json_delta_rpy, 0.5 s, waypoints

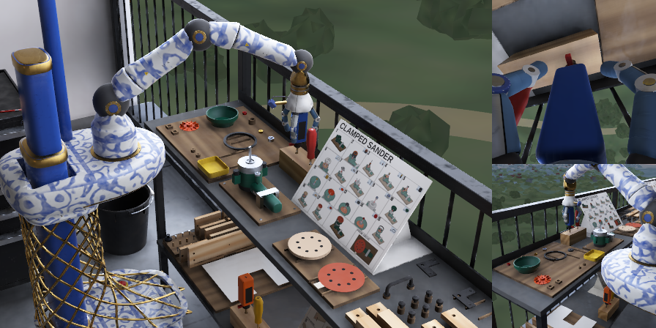R 609 -213 146, 0 2 -100, 73 68 2, 74, tips 0 -45 146, 39 23 146, -39 22 146. Base. Camera -596 -2048 1298, 42 76 -50, 88 -48 0

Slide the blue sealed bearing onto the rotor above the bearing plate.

{"arm": {"position": {"x": -0.4, "y": -0.8, "z": 111.4}, "rotation": {"roll": -0.9, "pitch": 0.4, "yaw": 0.0}, "thumb": {"thumb_x": 0.0, "thumb_y": 0.2, "thumb_z": 0.0}, "index": {"index_x": -0.2, "index_y": 0.1, "index_z": 0.0}, "middle": {"middle_x": -0.2, "middle_y": 0.9, "middle_z": 0.0}}, "base": {"forward": -0.1, "left": 0.2, "turn_left": 0.0}}
